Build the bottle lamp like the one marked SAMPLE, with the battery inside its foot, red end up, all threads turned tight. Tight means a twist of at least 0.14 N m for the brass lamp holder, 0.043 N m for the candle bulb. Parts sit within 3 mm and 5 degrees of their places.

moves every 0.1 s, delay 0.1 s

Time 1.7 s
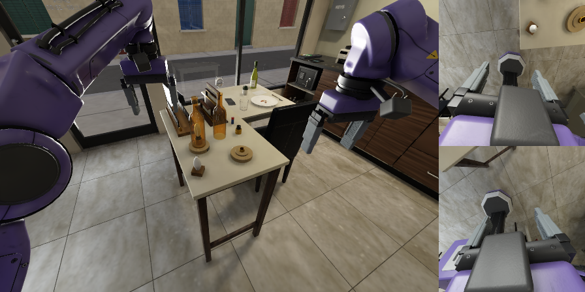C539 R563562327500600500599500517094e617545275 L457553356500600500599500517094e444532280

hold
R500497500 L500498500e500498500
R500491500e500492500 L500491500e500492500
R500482500e500482500 L500482500e500483500
R500473499e499474500 L500473500e501478502
R500465499e498467499 L500465500e504479506
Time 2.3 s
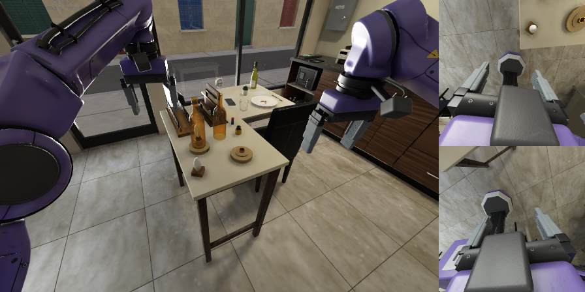C539 R563562327500600500599500517094e617545275 L457553356500600500599500517094e444532280

R500464499e498466499 L500464500e504477506
R500465500e498466500 L500465500e503476505
R500469500e499469500 L500468500e501472501
R500470500e500470500 L500470500e500471501
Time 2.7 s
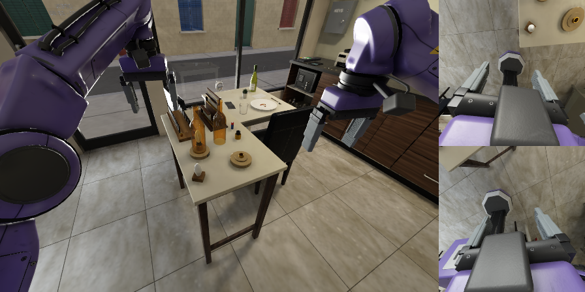C539 R563560327500600500599500517094e617544275 L457552356500600500599500517094e445534281

R500472500e501471500 L500472500e499467498
R500477500e502475501 L500477500e496461493
hold
hold
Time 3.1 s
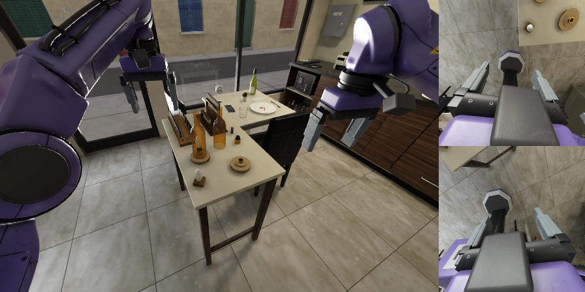C539 R563561327500600500599500517094e617544275 L457552356500600500599500516094e444533281

R500498500
L499499500
hold
hold
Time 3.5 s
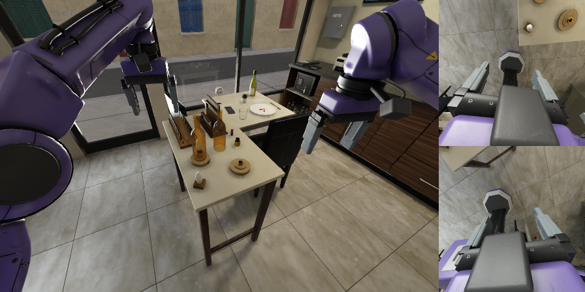C539 R563562327500600500599500517094e618545275 L457553356500600500599500516094e444532280

hold
hold
B500500495
B500500485
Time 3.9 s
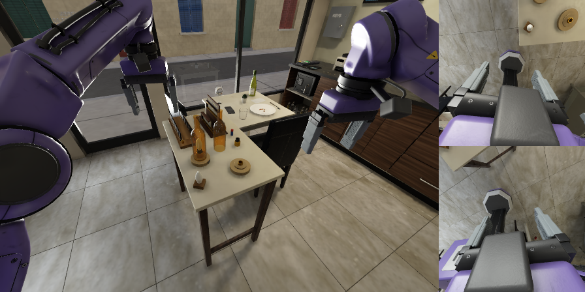C539 R563562327500600500599500517094e618545275 L456553356500600500599500516094e444532280

B500500472
L502499500 B500500460
L504499500 B500500450
R502500499 B500500441
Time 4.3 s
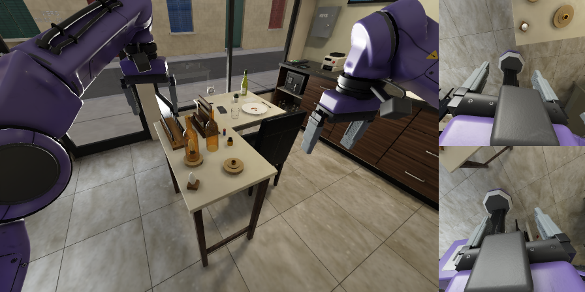C539 R563562327500600500599500517094e618545275 L457553356500600500599500517094e444532280

R502500499 B500500433
B500500427
L501500499 B500500421
B500500417
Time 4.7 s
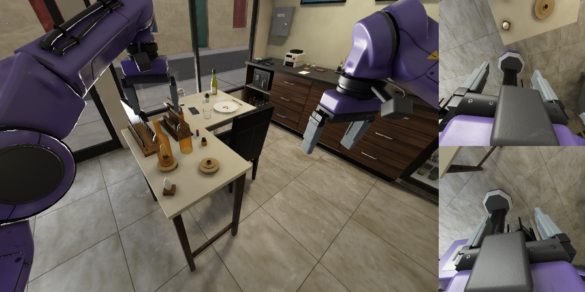C539 R564562327500600500599500517094e618545275 L457553356500600500599500516094e444533280

B500500414
B500500414
R500499499 B500500414
B500500417
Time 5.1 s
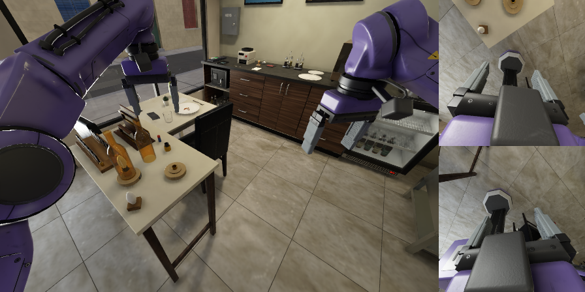C539 R564562327500600500599500517094e618545275 L457553356500600500599500516094e444532280

B500500421
B500500427
B500500434
B500500443
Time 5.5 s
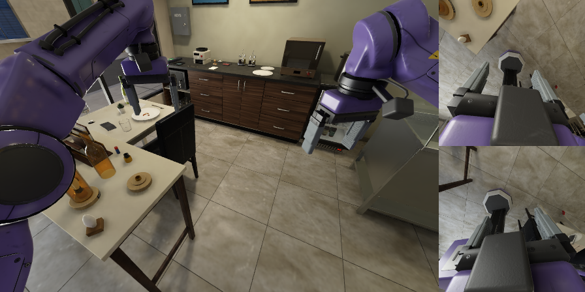C539 R564562327500600500599500517094e618545275 L457553356500600500599500516094e444532280

B500500452
R498500500 L498500500 B500500463
B500500474
L497500500 B500500486
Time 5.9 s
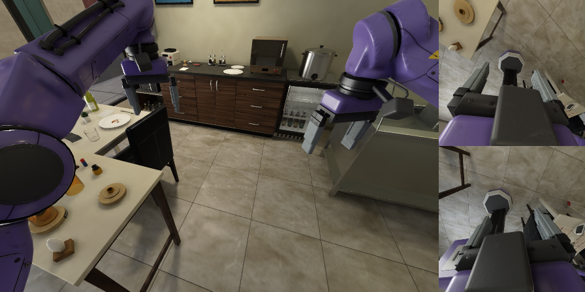C539 R564562327500600500599500517094e617545275 L457553356500600500599500516094e444532280

R497500501 B502500495
L497500499 B508500499
L498500500 B518500498
B528500495
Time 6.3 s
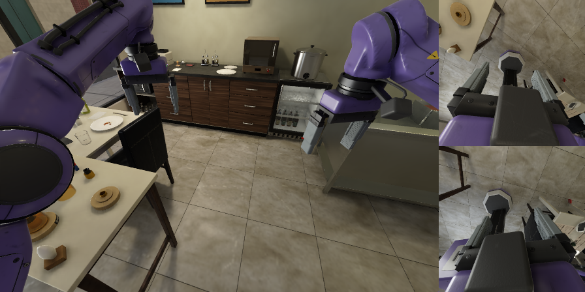C539 R563562327500600500599500517094e617545276 L457553356500600500599500517094e443532281

B538500493
B546500491
B554499490
B561499488
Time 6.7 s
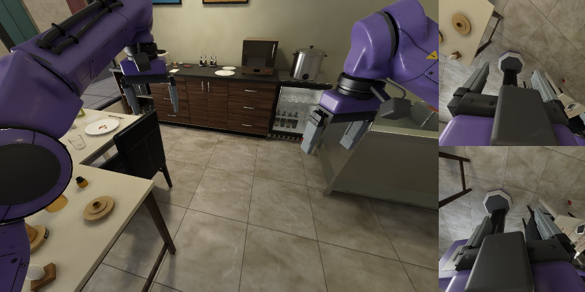C539 R563562327500600500599500517094e617545276 L457553356500600500599500517094e443532280

B567499488
B571499489
B573499487
B575499487
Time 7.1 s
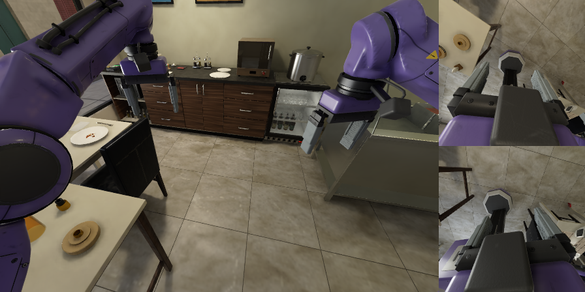C539 R563562327500600500599500517094e617545276 L457553356500600500599500516094e444532280

B575499487
B575499487
B572499487
B568499488
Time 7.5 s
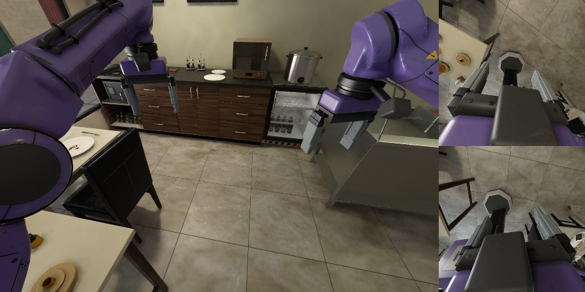C539 R563562327500600500599500517094e618545275 L457553356500600500599500516094e444532280

B563499489
B557499490
B549500492
B540500494
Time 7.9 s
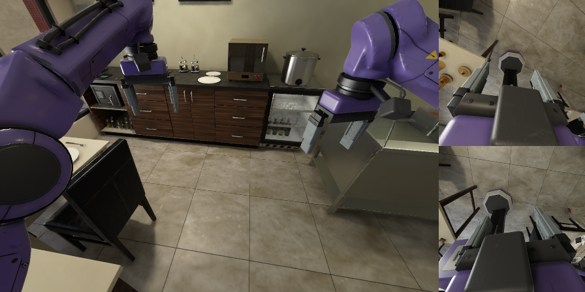C539 R563562327500600500599500517094e618545275 L457554356500600500599500516094e444532279

B532500495
B523500494
B512500497
B504500500
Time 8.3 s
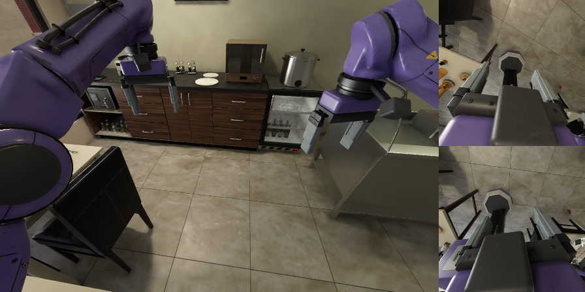C539 R563562327500600500599500517094e618545275 L457554355500600500599500516094e444532279

B500500505
R500498496 B499500511
B499500517
B500500523
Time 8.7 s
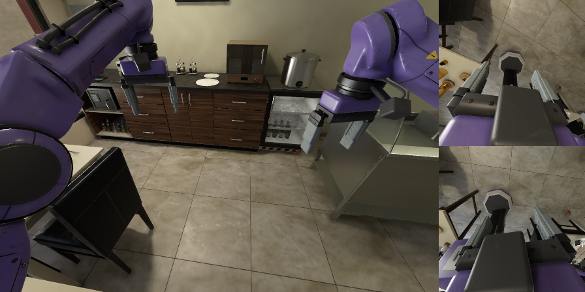C539 R563562327500600500599500517094e617545276 L457553356500600500599500516094e443532280

L498501501 B501500529
R499500501 B500500536
B500500541
B500500546
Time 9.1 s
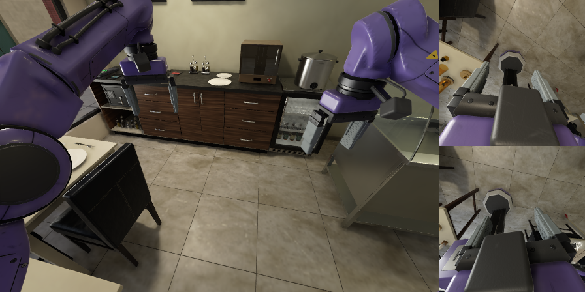C539 R563562327500600500599500517094e617545275 L456553355500600500599500516094e443532279

R498499499 L498499499 B500500551
B500500556
B500500561
B500500565
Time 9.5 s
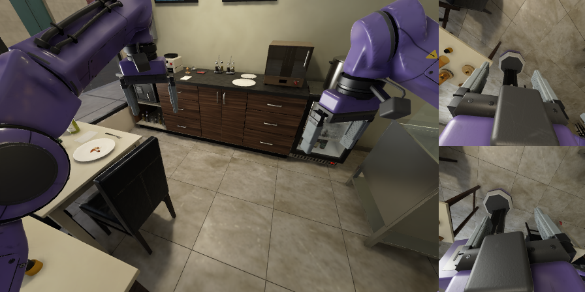C539 R563562327500600500599500517094e617545275 L456553355500600500599500516094e443531279

R499500500 B500500570
B500500574
L499499499 B500500578
B500500581
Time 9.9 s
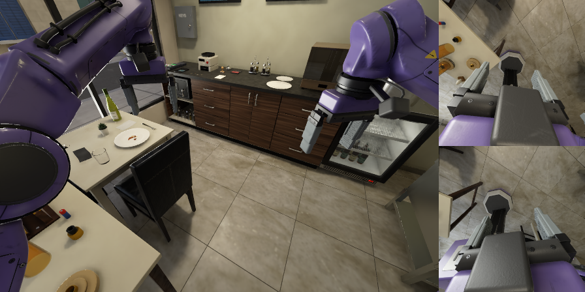C539 R563562327500600500599500517094e617545276 L456553356500600500599500516094e443531279

B500500583
B500500586
L499500499 B500500588
B500500591
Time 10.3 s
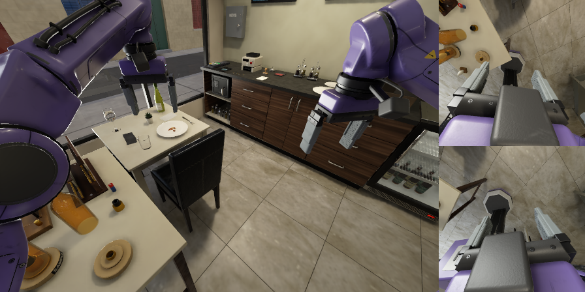C539 R563562327500600500599500517094e617545275 L456553355500600500599500516094e443531279

B500500592
B500500593
B500500593
B500500594
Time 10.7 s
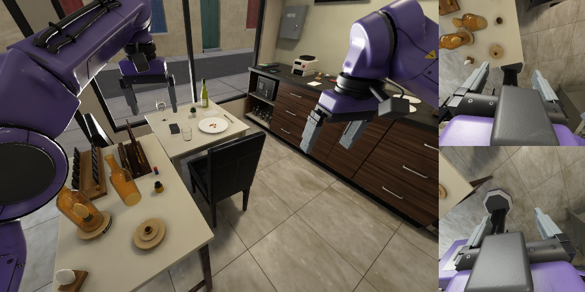C539 R563562327500600500599500517094e617545275 L456553355500600500599500516094e443531279

B500500594
B500500594
B500500592
B500500591
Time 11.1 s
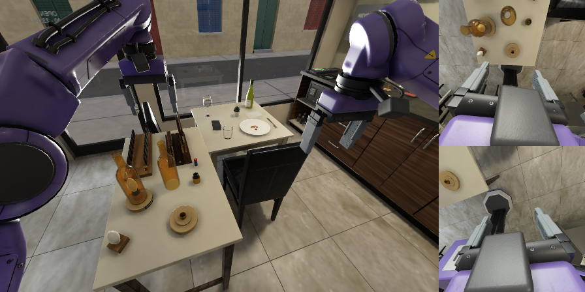C539 R563562327500600500599500517094e617545275 L456553355500600500599500516094e443531279

B500500589
B500500587
B500500584
B500500581
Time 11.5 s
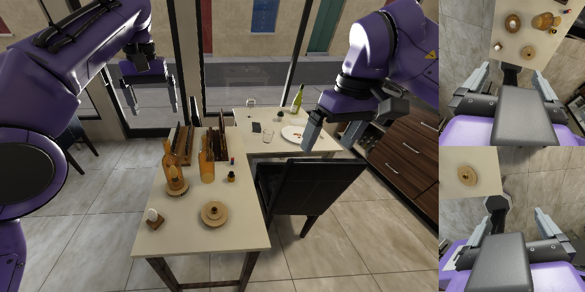C539 R563562327500600500599500517094e617545275 L456553355500600500599500516094e443531279

B500500578
B500500575
B500500571
B500500567
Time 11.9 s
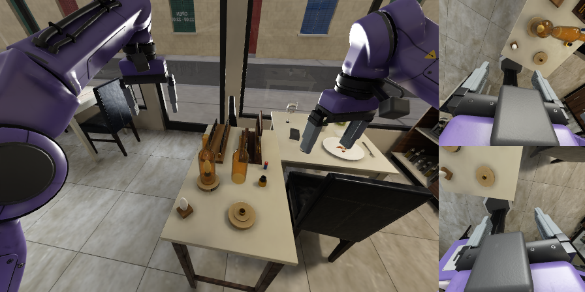C539 R563562327500600500599500517094e617545275 L456553355500600500599500516094e443531279

B500500562
L501499500 B500500557
B500500552
B500500547
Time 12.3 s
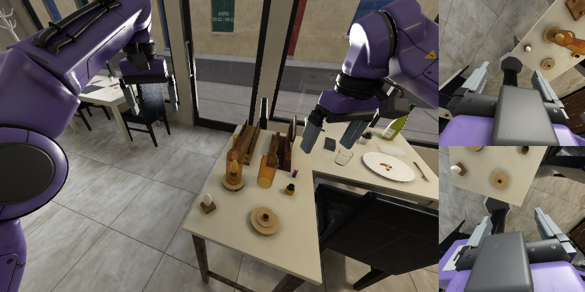C539 R563562327500600500599500517094e617545275 L456553355500600500599500516094e443531279

B500500541
R501500499 L501500499 B500500536
B500500530
B500500525
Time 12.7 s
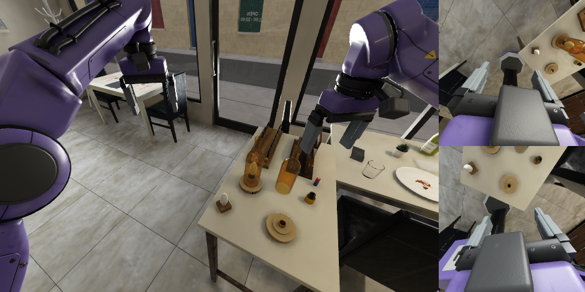C539 R563562327500600500599500517094e617545275 L456553356500600500599500517094e443532279

L501500500 B500500518
R501500499 B500500512
B500500506
L502500500
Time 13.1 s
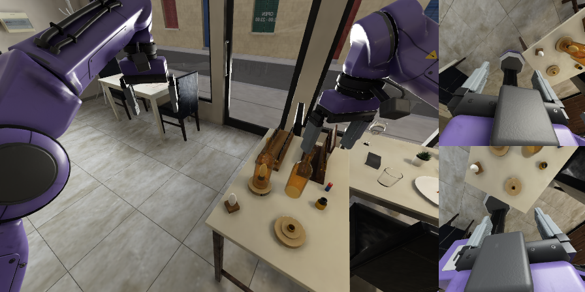C539 R563562327500600500599500517094e618545275 L456553356500600500599500517094e444532279

hold
hold
hold
L499500500
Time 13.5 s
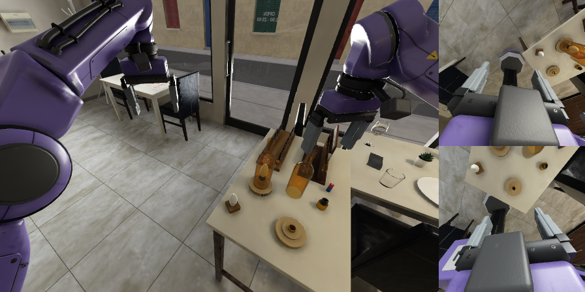C539 R563562327500600500599500517094e617545275 L457553356500600500599500517094e443532280

hold
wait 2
R508511499
R518524499
R530541499
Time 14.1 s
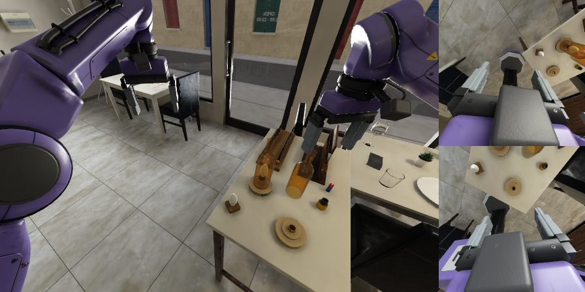C539 R564563327500600500599500517094e618545275 L457553356500600500599500516094e444532280

R540552499
R545559501
R547562503
R547562508
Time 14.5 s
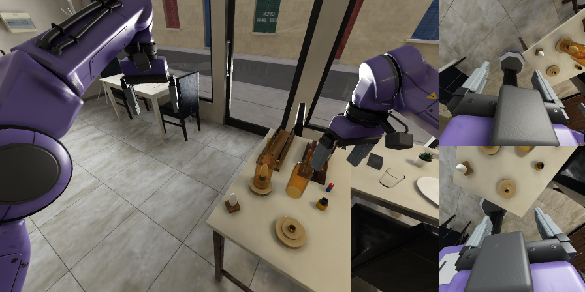C539 R576579327500600500599500516094e625557271 L456553356500600500599500516094e443532280

R547561513
R547559519
R548558524
R548555530
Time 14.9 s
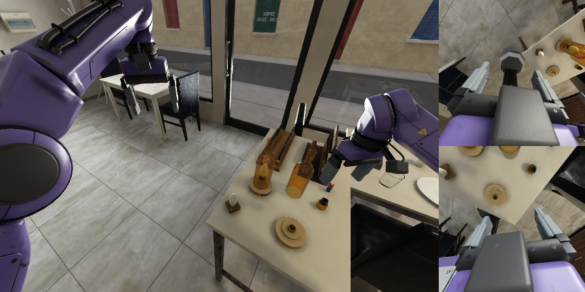C539 R590597331499600500599501517094e630572265 L457553356500600500599500516094e444532280

R547553535
R546550540
R545548545
R544545549
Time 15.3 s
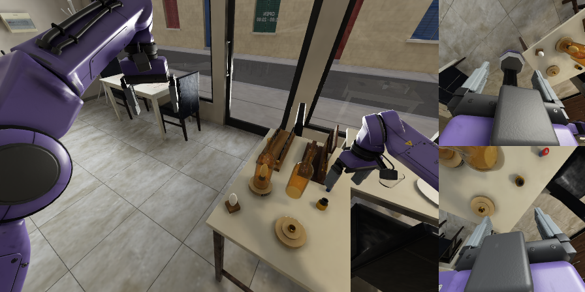C539 R604613341499600499599501517094e631576264 L457553356500600500599500516094e443532280

R543543552
R543542553
R542541553
R539543551
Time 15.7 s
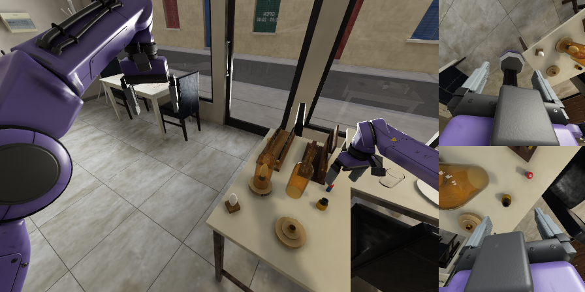C539 R617627356500600498599501517094e627569272 L457553356500600500599500516094e443532280

R534544546
R524545535
R514542523
R506531512
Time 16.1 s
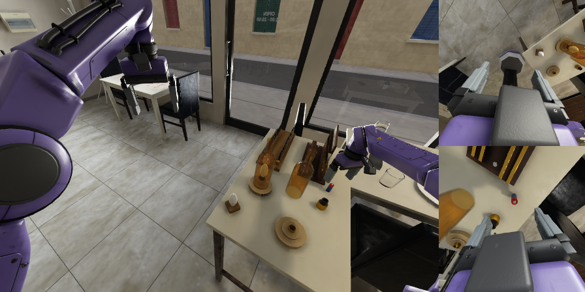C539 R628641369500600498599501517094e619568287 L457553356500600500599500516094e444532279

hold
hold
hold
hold
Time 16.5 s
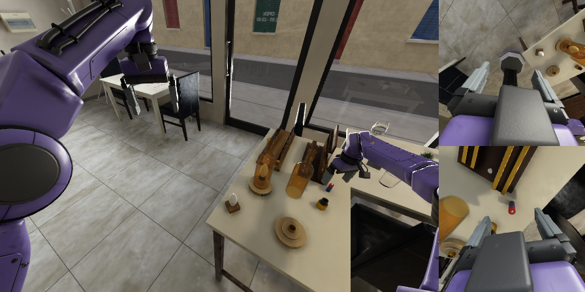C539 R629647371500600500599500517094e616571291 L457553356500600500599500516094e443532280

hold
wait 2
R500507500
R500514500
R500520501
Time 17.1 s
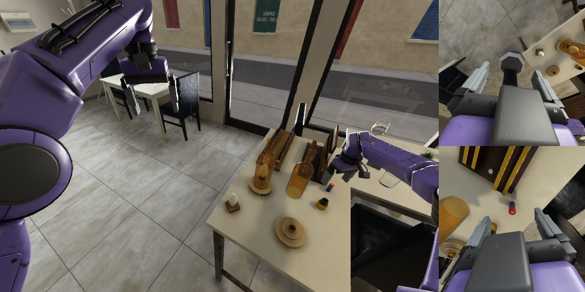C539 R629647371500600500599500517094e616571291 L457553356500600500599500516094e444532280

R500522501
R500516501
hold
hold
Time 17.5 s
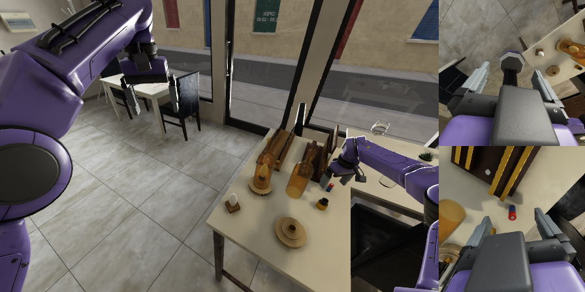C539 R629653371500600500599500517094e615573292 L457553356500600500599500516094e443532280

hold
hold
hold
R500500500500500500460
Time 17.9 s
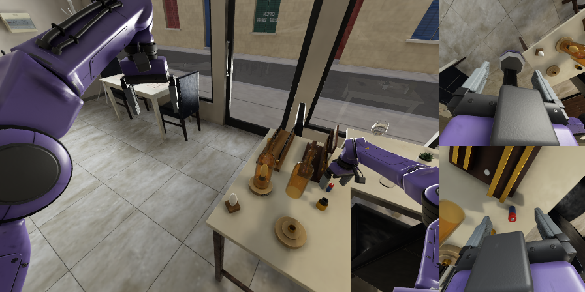C539 R629654372500600500599500517094e615574293 L457553356500600500599500516094e444532280

R500500500500500500460
R500500499500500500460
R500500499500500500460
R500500499500500500460
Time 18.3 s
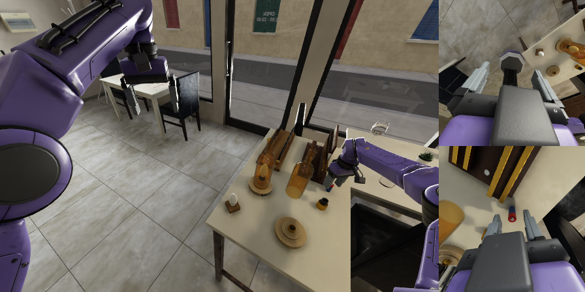C539 R629654371500600500599500517034e615574293 L457553356500600500599500516094e444532280

R500500500500500500481
hold
R500497500
R500486500500498500500
R499470500500495500500
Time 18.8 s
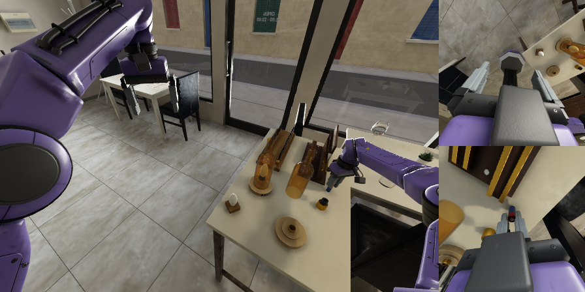C539 R629654371500600500599500517016e615574293 L457553356500600500599500516094e444532280

R497452497500491500500
R492438494500489500500
R482434486500487500500
R472437477500486500500
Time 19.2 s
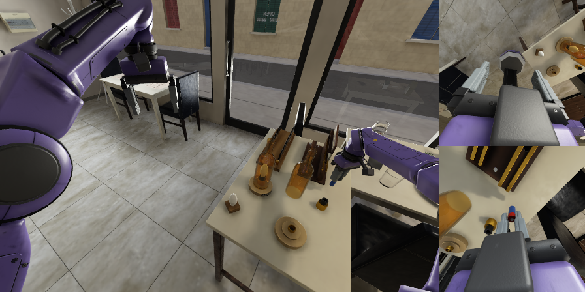C539 R628640371500600500597500525016e617569289 L457553356500600500599500516094e443532280

R459451468500485500500
R450467460499485500500
R443485455499485500500
R440497452499485500500
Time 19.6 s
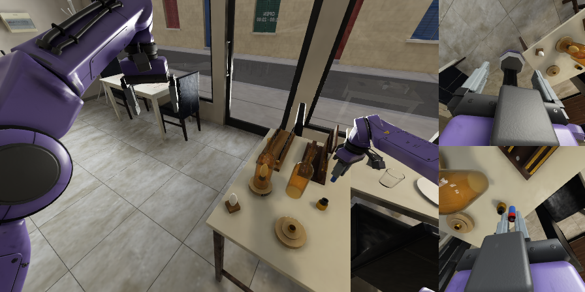C539 R616625362500600501592499539016e623565279 L457553356500600500599500516094e444532280

R438506452499485500500
R438510451499485500500
R438512451499485501500
R438512451500485501500
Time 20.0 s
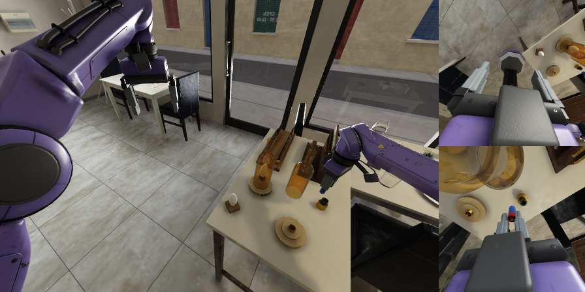C539 R598627347501600500585499553016e628570270 L456553356500600500599500516094e443532280

R438512451500486501500
R438513452500486500500
R442515454499486500500
R448519458499486500500
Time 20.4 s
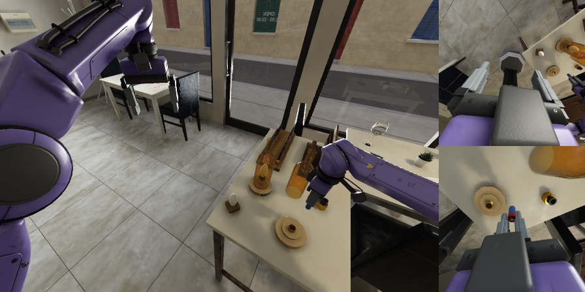C539 R579630333501600501576499565016e630575266 L457553356500600500599500516094e443532280

R461525468499487501500
R474530479499490501500
R486526489499493501500
hold
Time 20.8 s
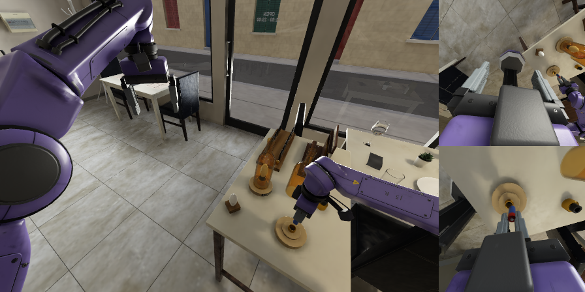C539 R568637323501600500566499575016e630575267 L457553356500600500599500516094e444532280

R498507498
hold
hold
hold
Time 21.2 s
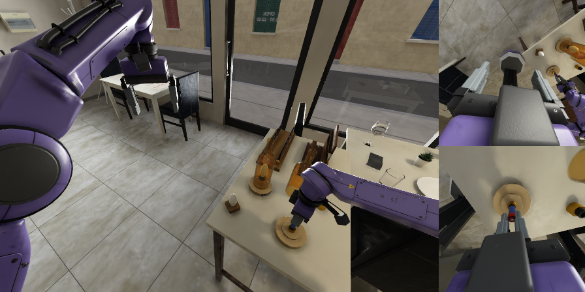C539 R567640322500600500565500576016e629574268 L457553356500600500599500516094e444532280

hold
R500501499
R500502499
R500504499
R500505499
R500507499
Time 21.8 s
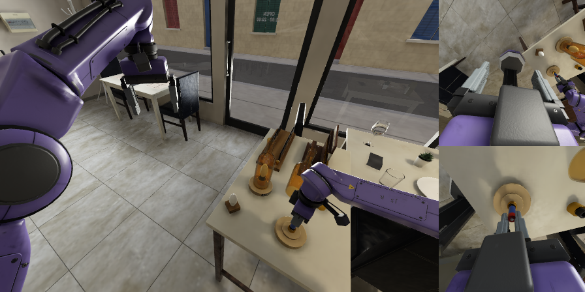C539 R567641322500600500565500576016e630575267 L457553356500600500599500516094e444532280

R500507500
R500508500
R500507500
R500507500
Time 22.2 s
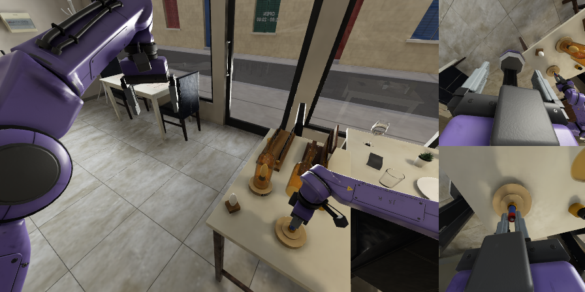C539 R567643322500600500565500576016e629575268 L457553356500600500599500516094e444532280

R500507500
R500508500
R500508500
R500507500
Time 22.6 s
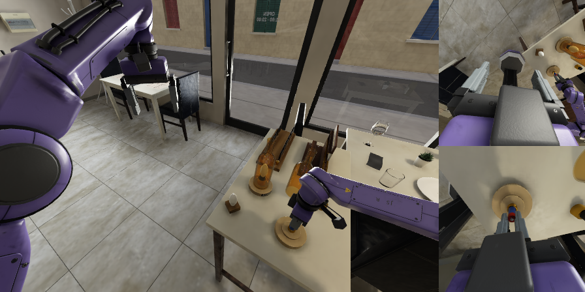C539 R567645322500600500565500576016e629575268 L457553356500600500599500516094e444532280

R500507500
R500507500
R500507500
R500508499
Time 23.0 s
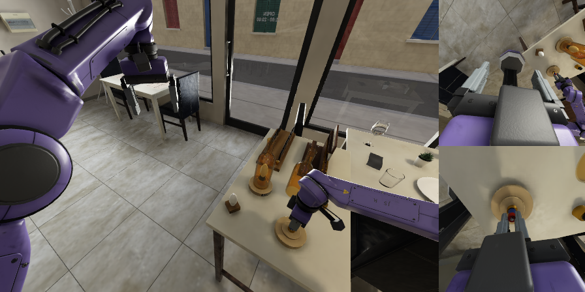C539 R567648322500600500565500576016e629575269 L457553356500600500599500516094e444532280

R500508500
R500508500
R500507500
R500507500
